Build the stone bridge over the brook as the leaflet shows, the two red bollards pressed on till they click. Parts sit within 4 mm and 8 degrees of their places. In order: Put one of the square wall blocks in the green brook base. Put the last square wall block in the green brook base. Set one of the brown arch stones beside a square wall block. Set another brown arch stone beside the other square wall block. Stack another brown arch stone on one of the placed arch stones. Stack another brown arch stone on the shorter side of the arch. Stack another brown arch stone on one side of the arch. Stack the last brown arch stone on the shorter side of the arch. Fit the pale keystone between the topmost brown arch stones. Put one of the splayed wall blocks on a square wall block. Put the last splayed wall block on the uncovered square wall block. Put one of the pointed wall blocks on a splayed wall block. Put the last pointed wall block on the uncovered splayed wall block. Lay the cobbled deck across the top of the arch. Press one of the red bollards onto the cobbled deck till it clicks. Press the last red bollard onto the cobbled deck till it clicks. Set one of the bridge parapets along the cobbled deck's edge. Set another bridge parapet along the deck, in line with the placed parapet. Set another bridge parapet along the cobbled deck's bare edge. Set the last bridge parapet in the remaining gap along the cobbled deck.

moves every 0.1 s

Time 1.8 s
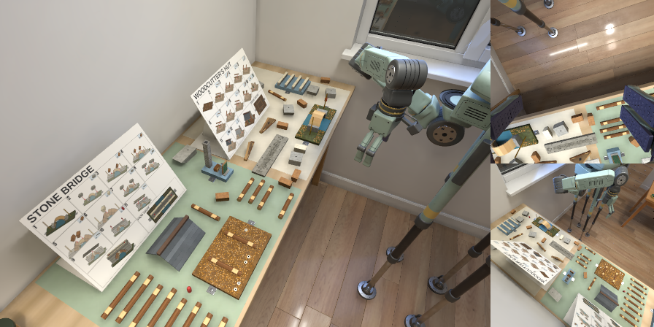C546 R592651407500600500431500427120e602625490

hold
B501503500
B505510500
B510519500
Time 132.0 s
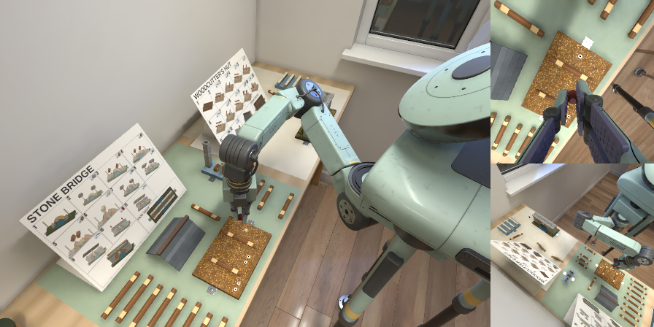C546 R496679371500600500600500506010e544633446

B502494500
B503489500
B504484500
B506480500
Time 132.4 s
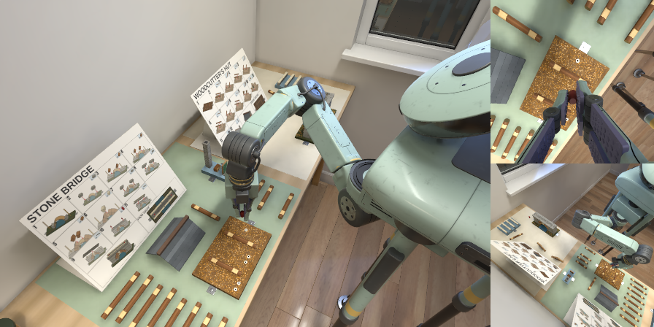C546 R498679374500600500600500506010e546633449

B507477500
B508473500
B509469500
B511465500
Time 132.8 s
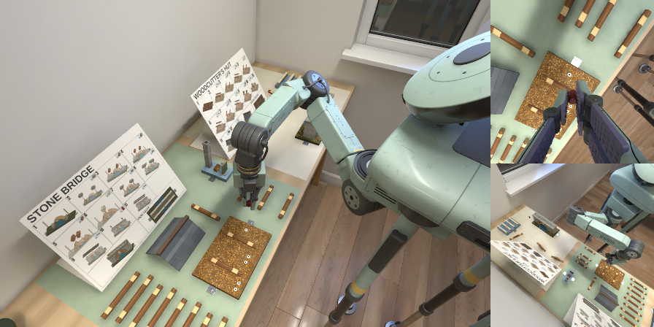C546 R503679384500600500600500506010e551633460

B512462500
B512460500
B512458500
B513456500
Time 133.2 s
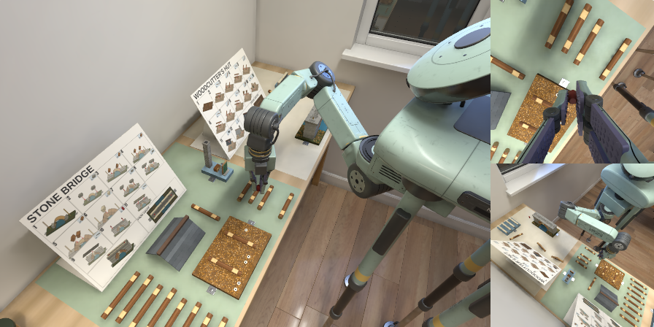C546 R509679398500600500600500506010e559633475

B514455500
B514454500
B514454500
B514453500
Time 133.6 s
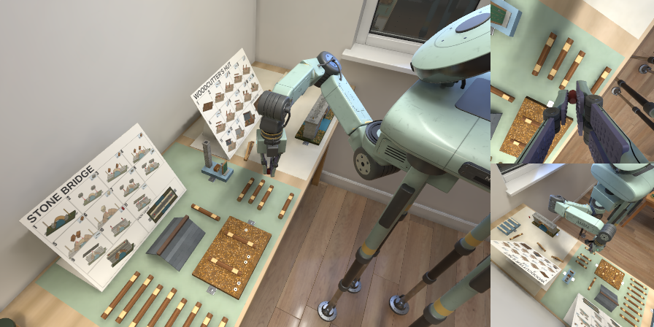C546 R519679417500600500600500506010e568633493

B513455501
B513455501
B513458500
B512460500
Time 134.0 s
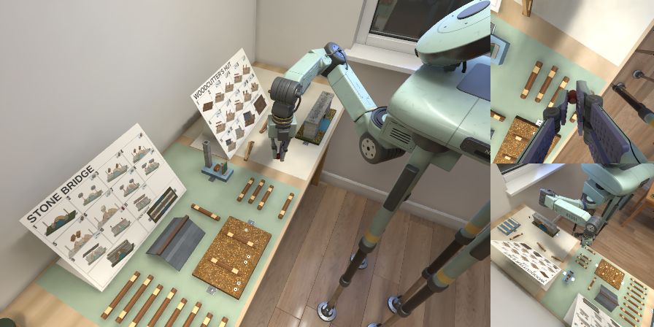C546 R528679435500600500600500506010e576633510

B511462500
B511464500
B510467500
B509471500
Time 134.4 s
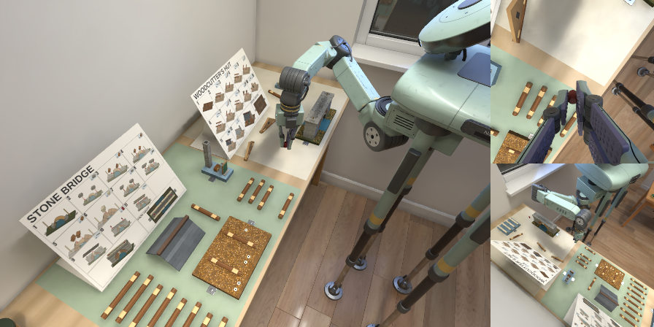C546 R535679449500600500600500506010e583633524

B508475500
B507478500
B505483500
B503487500
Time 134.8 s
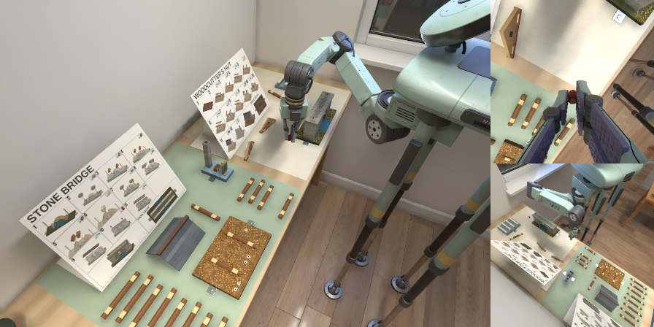C546 R539679457500600500600500506010e587633532

B502492500
hold
hold
hold
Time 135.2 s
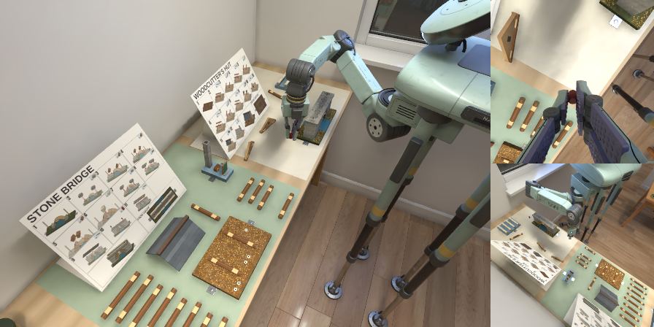C546 R540679459500600500600500506010e588633534

hold
hold
R506494509500503500500
R514489520500506500500
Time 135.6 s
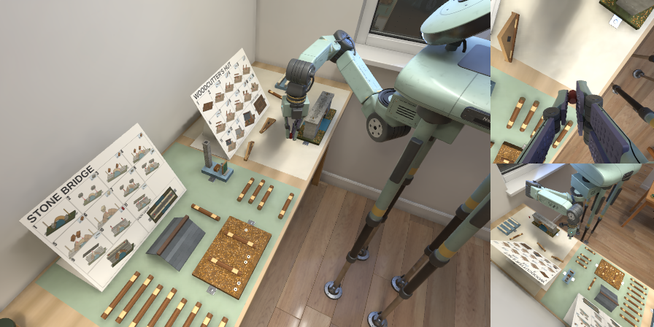C546 R541679460500600500600500504010e590633534

R522491532500510500500
R525498537500512500500e544509518
R527502541500515499500e550513519
R528504541500516499500e559505513
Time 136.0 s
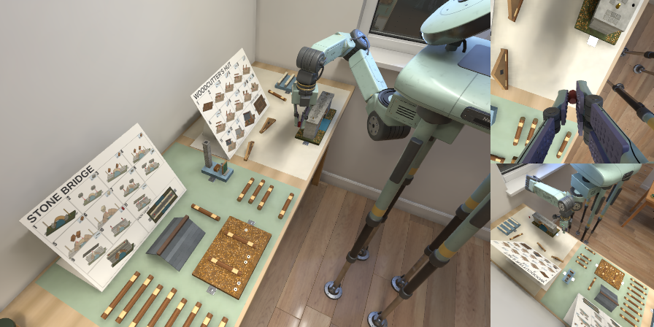C546 R551677475499600500599500487010e608636542

R528506540500516499500e564497506
R528507540501516500500
R528508541501516500500e563502498
R527509540500514499500e560501493
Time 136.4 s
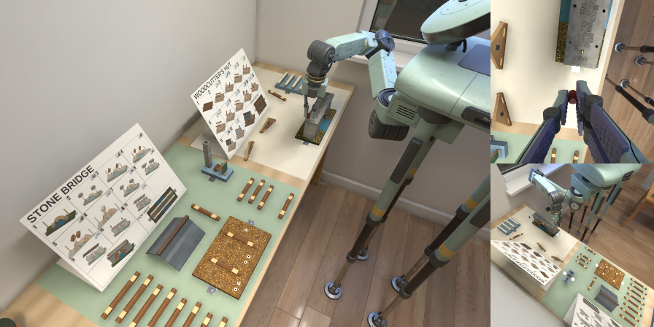C546 R563679491499600500594501465010e635637543

R522512532500510499500e547504493
R515514522500507500500
R507510511
hold
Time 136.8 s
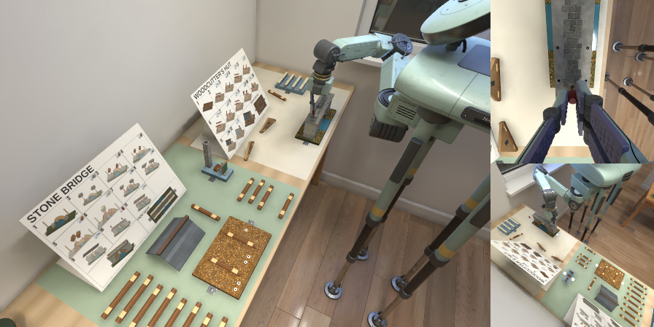C546 R569684501500600499589500455010e649640541

hold
hold
hold
R499504500
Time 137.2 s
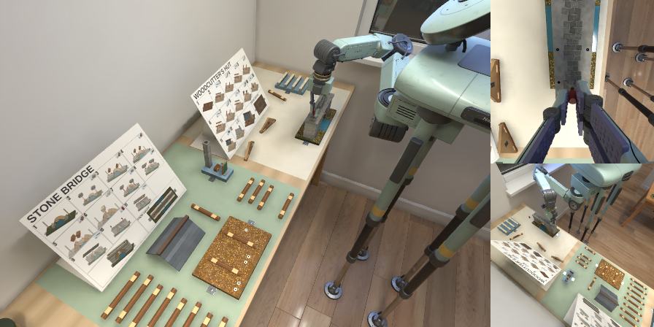C546 R570684501500600500589500455010e649640542

R499508500
R500509500
R500508500501500500500
R500509500
